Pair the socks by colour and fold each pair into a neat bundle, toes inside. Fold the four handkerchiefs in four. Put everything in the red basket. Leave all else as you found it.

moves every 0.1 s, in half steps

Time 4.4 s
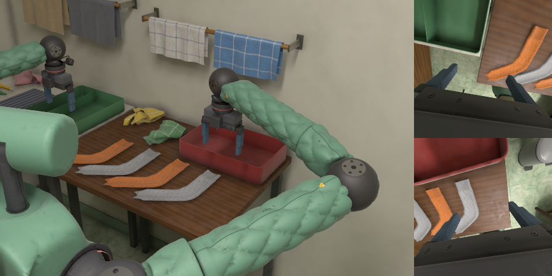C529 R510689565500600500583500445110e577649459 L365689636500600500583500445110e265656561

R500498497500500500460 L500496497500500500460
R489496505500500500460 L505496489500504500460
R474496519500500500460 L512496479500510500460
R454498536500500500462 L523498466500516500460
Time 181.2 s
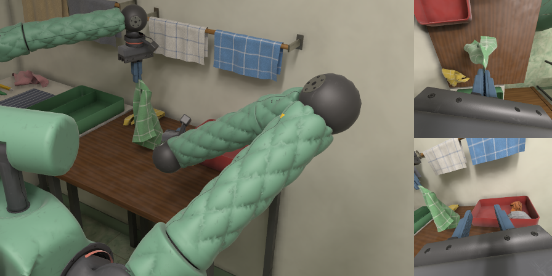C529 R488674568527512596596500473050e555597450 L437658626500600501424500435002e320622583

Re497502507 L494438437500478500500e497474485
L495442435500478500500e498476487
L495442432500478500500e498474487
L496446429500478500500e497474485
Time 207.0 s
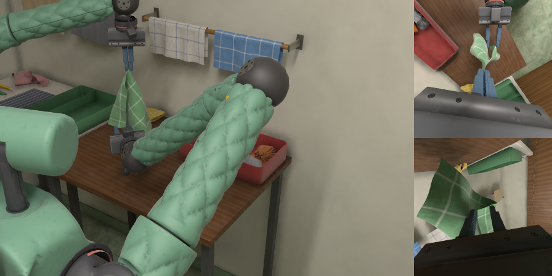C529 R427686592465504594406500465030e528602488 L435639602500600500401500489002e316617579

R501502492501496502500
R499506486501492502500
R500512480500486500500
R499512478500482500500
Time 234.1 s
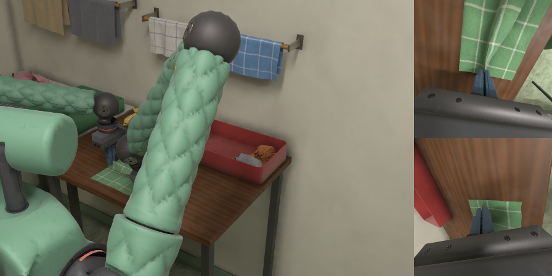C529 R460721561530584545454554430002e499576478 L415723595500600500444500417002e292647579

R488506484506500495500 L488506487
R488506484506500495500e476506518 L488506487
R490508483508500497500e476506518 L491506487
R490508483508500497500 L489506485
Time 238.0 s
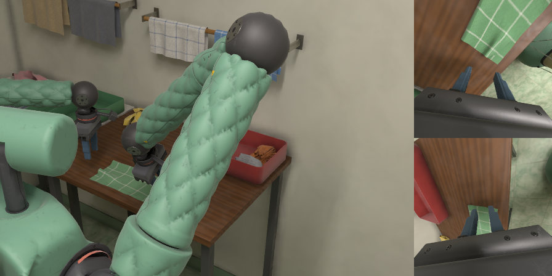C529 R463705540520590539460543419025e520570455 L400711590500600500483500402050e276651569

R542474482486490508500 L488484511500468500500
R543476484486490508500 L491488509500466500500
R541480485485490506500e564532473 L492490506500468500500
R542482487485488503500e558532478 L492492506501468502500
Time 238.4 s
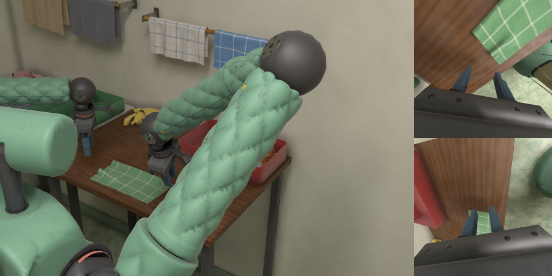C529 R473701537511595529465531412025e535576445 L398709593500600500509500400050e275652568

R541484488487486502500e555534480 L492492506501468502500
R542482490485484503500e556538482 L494492505500466500500
R545482490485484503500 L495492504500466500500
R546484492485486503500 L495492504502466499500
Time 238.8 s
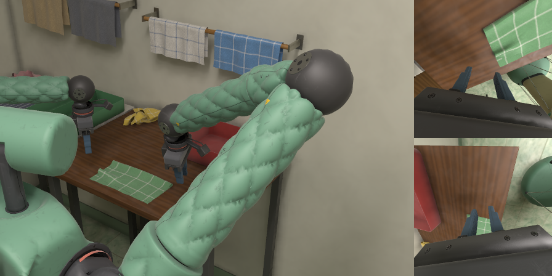C529 R482697535507598520475521406025e547582439 L397708594500600500532500405050e274652568

R547486493485486503500 L495492504502466499500e502494499
R546486496485486503500 L494492505500466500500
R546488496485486503500 L495492504500468500500
R546490496487486502500e530532498 L497494502500468500500
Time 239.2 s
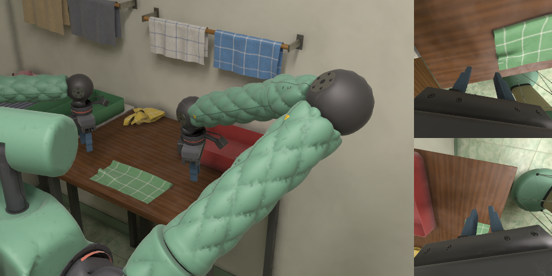C529 R490695535503599511483511402025e556589434 L396707596500600501551500414050e273652567

R550490498487486502500e529532499 L496494501500466500500
R549490499487486502500e526530501 L496494501500468500500
R540494498488488504500e521526505 L497496500500474500500
R530496498492492503500 L500496500500482500500
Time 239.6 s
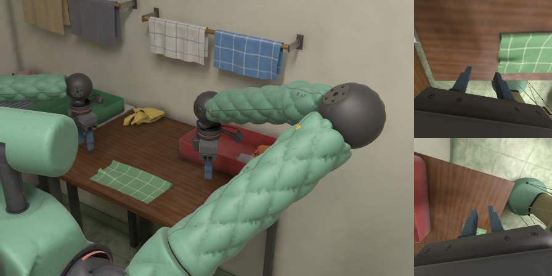C529 R500694535500600501493501400025e561595432 L395707596500600500570500429050e272652566

R515498497496496501500 L500496497500490500500
R506496498
hold
hold
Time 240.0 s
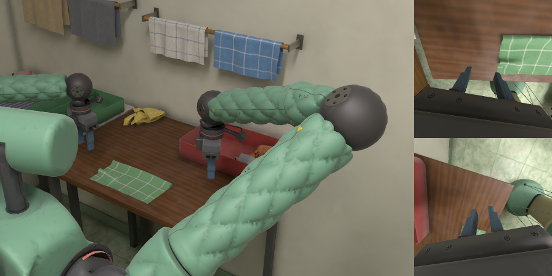C529 R502694535500600500494500400025e562596432 L395707596500600500573500431050e272652566

L517504493501498502500
L534514485501494502500
L550526481500488500500
L558534478502486499500e555474535
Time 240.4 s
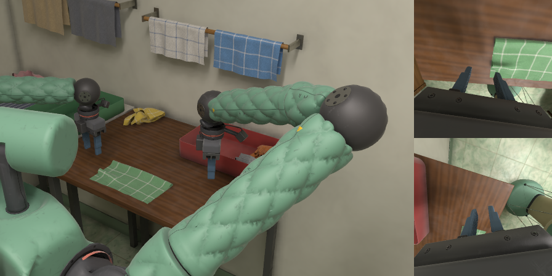C529 R502694535500600500494500400025e562596432 L402711594500600500576501436050e277649570

L555538477502484499500e556474533
L548538478500484500500
L535536484499486498500
L526536488499492498500
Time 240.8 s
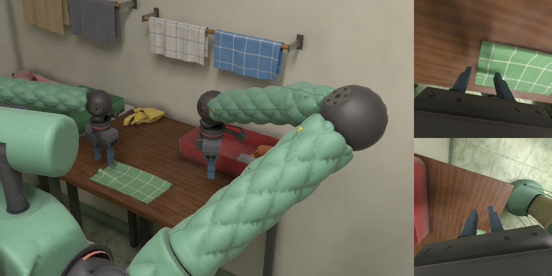C529 R502694535500600500494500400025e562596432 L411720591500600500583500444050e287646575

L519538492500496500500e529518523
L515536494e521528522
L509528496
L503518498
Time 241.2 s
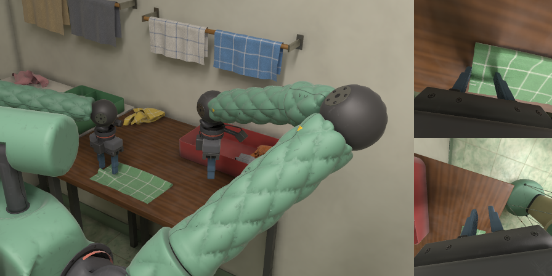C529 R502694535500600500494500400025e562595432 L414727590499600500583501445050e290650579

L502506496
hold
L500496497
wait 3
L500498497
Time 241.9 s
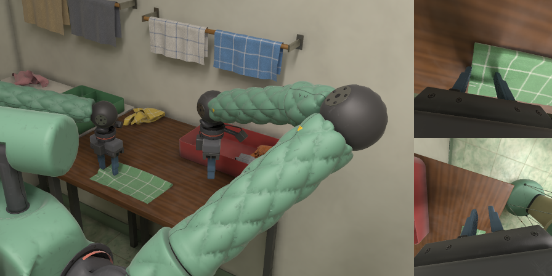C529 R502694535500600500494500400025e562595432 L414728590500600500583501444050e291650579

L500500497
L500502497
L500502497
L500504497
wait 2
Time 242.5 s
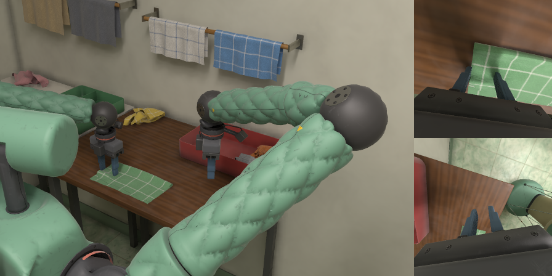C529 R502694535500600500494500400025e562595432 L414729590500600500583500444050e291650579

hold
L500504497500500500493
L500502497
hold
L499502498500500500493
